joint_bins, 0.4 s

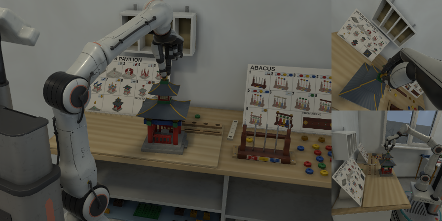R joints 8 -10 82 -6 81 -55, 556 11 326, 12 -4 -99, 92 37 10, 5, tips 21 53 176, 34 78 178, 9 81 179, -14 61 79, -31 60 72. Torso joints 185. Base. Camera -636 -694 751, 79 46 -39, 51 -86 1

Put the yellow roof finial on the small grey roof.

128 126 133 130 124 128 0 127 125 129 128 130 128 128 130 129 128 128 128 128 128 128 128 128 128 128
